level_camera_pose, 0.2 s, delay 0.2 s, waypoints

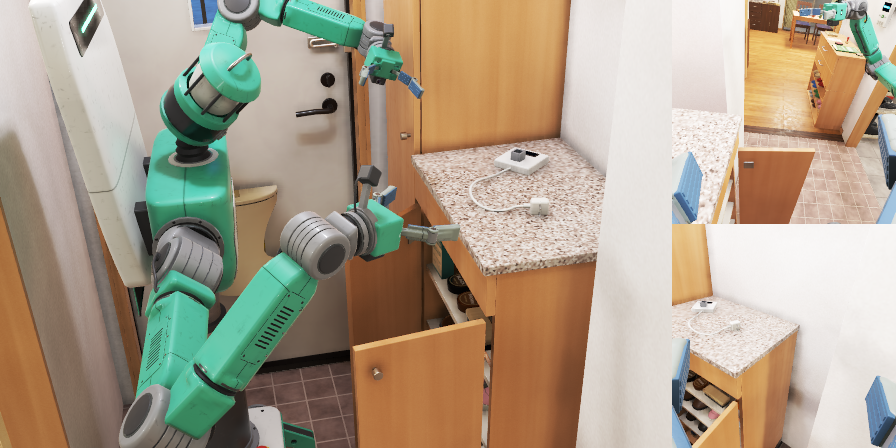R 105 570 1098, 76 13 64, 63 12 -77, 116. L 93 579 1712, 13 24 -96, -92 -34 -21, 116. Base. Camera 1805, -3 47 88, 100 6 0
R526642525576513564563512423116 L523645678513524404408466479116 B500500500

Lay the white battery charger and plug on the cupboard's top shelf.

R536650542582517555554511416116 L534651682539526411416470455116
